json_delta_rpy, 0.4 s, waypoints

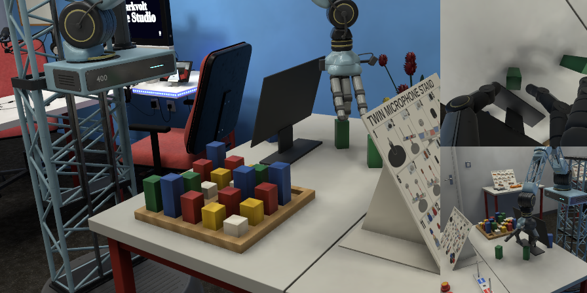R 661 428 917, 1 0 -100, 68 -73 0, 50, tips 0 -38 176, 30 125 157, 0 36 178, -30 124 157. Camera 1394 -863 1302, -66 68 -31, 73 67 -7

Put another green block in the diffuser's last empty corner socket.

{"arm": {"position": {"x": 0.9, "y": 0.4, "z": -26.8}, "rotation": {"roll": 0.3, "pitch": 0.5, "yaw": -0.8}, "grip": 0.27, "thumb": {"thumb_x": 0.0, "thumb_y": 4.0, "thumb_z": 0.0}, "index": {"index_x": 0.0, "index_y": 0.4, "index_z": -0.4}, "middle": {"middle_x": 0.0, "middle_y": -5.0, "middle_z": 0.0}, "ring": {"ring_x": 0.0, "ring_y": 0.2, "ring_z": -0.1}}}
